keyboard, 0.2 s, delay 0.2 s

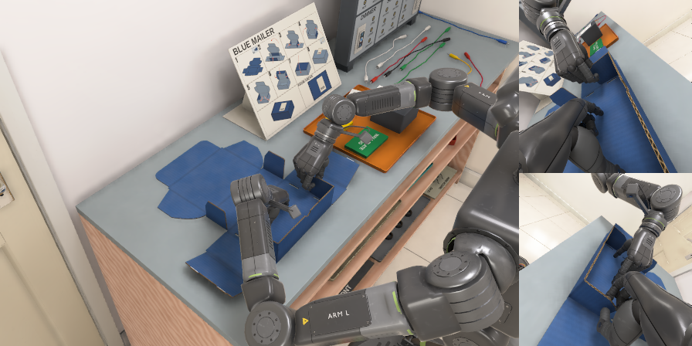R 147 918 899, 0 100 0, -67 -1 -74, 0, tips 18 37 105, 20 52 107, 6 45 62, -10 43 56, -22 42 51. L 44 939 794, -1 100 0, -49 0 -87, 68, tips 16 9 123, 15 -103 124, 6 -44 75, -10 -40 66, -22 -39 60. Base. Camera 952, 0 69 72, 100 0 0

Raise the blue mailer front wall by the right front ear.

R> a7 r7 w7 i2 j1 z3 thumb 0 -5 1 index 0 6 0 middle 0 0 1 L> x15
